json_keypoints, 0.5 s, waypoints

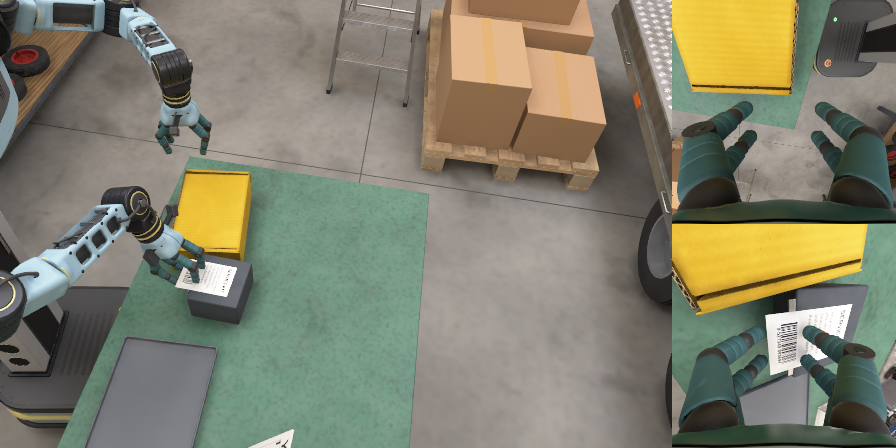R 479 -179 83, 40 -9 -91, 89 -19 41, 38, tips 19 -27 131, 19 27 131, -19 27 131, -19 -27 131. L 447 139 156, 0 0 -100, -100 1 0, 64, tips 19 40 131, 19 -40 131, -19 -40 131, -19 40 131. Base. Camera 721 -877 1135, 6 62 -78, 100 -3 6
{"right": {"points": [430.9, -168.1, 192.5, 452.8, -173.2, 71.1, 504.4, -184.4, 94.7], "thumb": [18.5, -26.9, 131.1], "index": [18.6, 27.1, 130.8], "middle": [-18.6, 26.9, 130.9], "ring": [-18.6, -27.2, 130.8]}, "left": {"points": [446.6, 139.2, 276.2, 404.6, 139.4, 156.2, 488.6, 139.0, 156.2], "thumb": [18.7, 39.9, 130.9], "index": [18.6, -40.4, 131.4], "middle": [-18.6, -39.7, 131.5], "ring": [-18.6, 40.3, 131.4]}, "base": [0.0, 0.0, 0.000]}

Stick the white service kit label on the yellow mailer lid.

{"right": {"points": [449.9, -172.8, 200.1, 472.0, -177.7, 78.8, 523.7, -189.0, 102.5], "thumb": [18.5, -27.1, 131.2], "index": [18.6, 27.2, 130.6], "middle": [-18.6, 26.8, 130.7], "ring": [-18.6, -27.5, 130.9]}, "left": {"points": [446.9, 138.9, 276.1, 405.0, 139.2, 156.2, 488.7, 138.8, 156.1], "thumb": [18.7, 39.7, 130.9], "index": [18.6, -40.7, 131.2], "middle": [-18.6, -39.6, 131.4]}, "base": [0.0, 0.2, 0.000]}
